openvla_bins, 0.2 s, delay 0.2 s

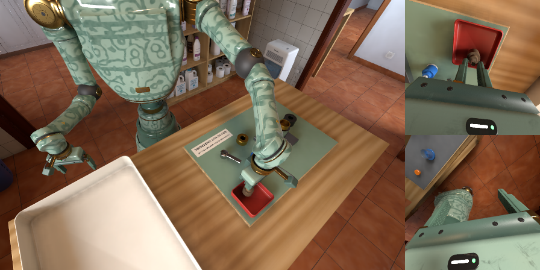R -528 142 791, -3 63 78, -99 11 -12, 110. L 165 162 619, -3 63 78, -80 46 -39, 22. Base. Camera 1505, 3 -63 -78

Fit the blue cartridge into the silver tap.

128 128 128 128 128 128 255 139 96 141 128 128 128 74 128 128 128
